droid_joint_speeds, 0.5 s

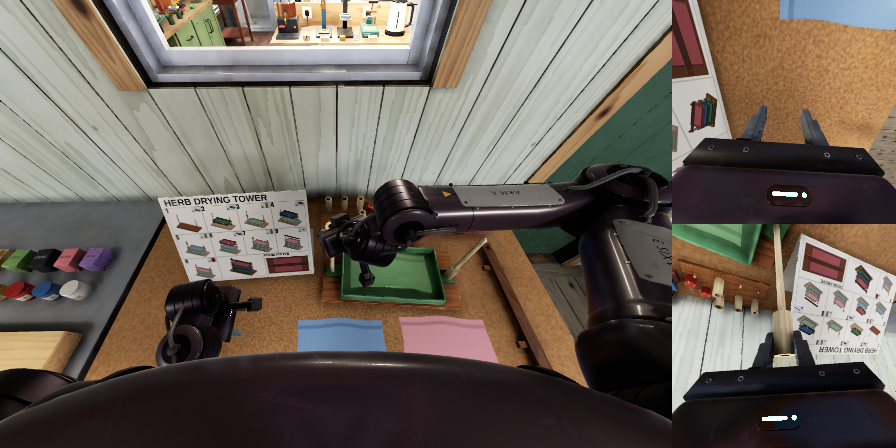R joints 82 34 -93 129 -61 -48 140, 438 12 275, 61 34 -72, -49 87 0, 26. L joints -41 -2 4 141 8 -96 78, 257 251 132, 6 0 -100, -100 0 -6, 48. Torso joints 841. Base. Head 0 54. Camera 126 0 742, 58 0 -82, 0 -100 0

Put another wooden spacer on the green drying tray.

[-0.18, 0.06, -0.32, -0.14, 0.72, -0.17, -0.60, 0.81, 0.00, 0.00, 0.00, 0.00, 0.00, 0.00, 0.00, 0.56, 0.000, 0.000, 0.000, 0.000, 0.00, 0.00]
